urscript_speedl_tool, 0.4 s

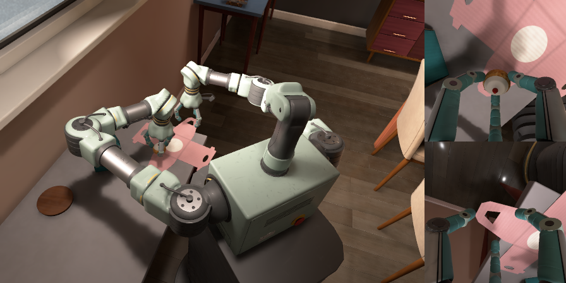R -26 935 962, -1 100 -4, -42 -5 -91, 80, tips 0 -48 147, 41 24 146, -41 24 147. L -140 899 752, -12 99 0, 73 8 68, 45, tips 0 34 146, 25 -14 147, -25 -14 147. Base. Camera 1751, 6 75 66, 100 -8 0

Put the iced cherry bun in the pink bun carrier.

speedl(in_tool([0.000, 0.003, 0.007, -0.01, -0.02, 0.02]), a=5) # right
rq_move(111) # right
set_thumb([0.000, 0.000, 0.000]) # right
set_index([0.000, 0.000, 0.000]) # right
set_middle([0.000, 0.000, 0.000]) # right
speedl(in_tool([0.035, 0.178, 0.054, 0.01, -0.02, -0.11]), a=5) # left
rq_move(201) # left
set_thumb([0.000, 0.000, 0.000]) # left
set_index([0.000, 0.000, 0.000]) # left
set_middle([0.000, 0.000, 0.000]) # left
set_base([0.000, 0.000, 0.000])
